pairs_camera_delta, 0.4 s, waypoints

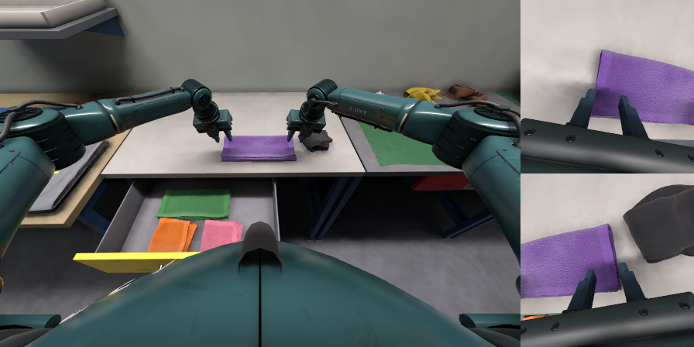R 127 -128 673, -16 36 92, 99 6 15, 36. L -133 -128 672, 16 36 92, 99 -6 -14, 37. Base. Head 0 50. Camera 1308, 0 -64 -77

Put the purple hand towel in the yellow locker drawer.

R: position x=-4 y=+8 z=+33 rotation rx=+0.4 ry=+0.0 rz=+0.0 | L: position x=-2 y=+10 z=+32 rotation rx=+0.3 ry=+0.0 rz=+0.0 | base forward=+0 left=+0 turn_left=+0.0
